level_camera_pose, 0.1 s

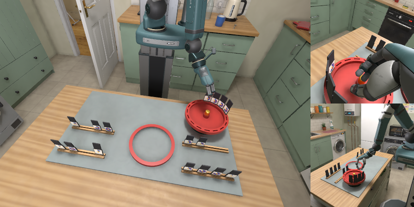R 296 490 569, 42 91 2, 5 0 -100, 18, tips 15 32 124, 21 65 125, 4 65 125. Base. Camera 1479, 3 72 69, 100 -5 0
R574623392542591502505500400018t500500500i500500500m500500500 B500500500

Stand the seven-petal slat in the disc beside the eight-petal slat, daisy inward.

R567623380540592499499499400018t500498500i499499500m500499500
